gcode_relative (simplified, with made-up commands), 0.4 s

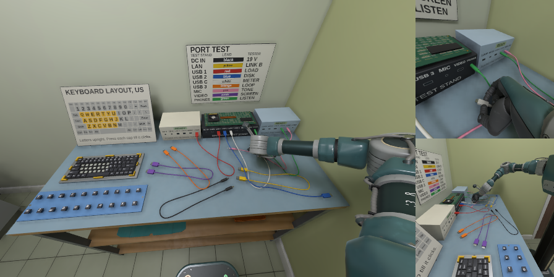R 606 -283 -3, 36 18 -91, 45 -89 0, 1, tips 18 34 106, 18 57 108, 6 44 64, -10 41 58, -21 41 52. Base. Head -4 45. Camera 135 -10 565, 70 -5 -71, -7 -100 0

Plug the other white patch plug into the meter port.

G91 G1 X-2.0 Y-7.9 Z50.9 A0.0 B0.1 C-1.5 S0.3
M100 (thumb) -0.2 -2.0 1.0
M100 (index) 0.1 1.7 0.4
M100 (middle) 0.0 0.0 -1.0
M100 (ring) 0.6 1.2 -0.6
M100 (little) -0.3 0.9 -0.6
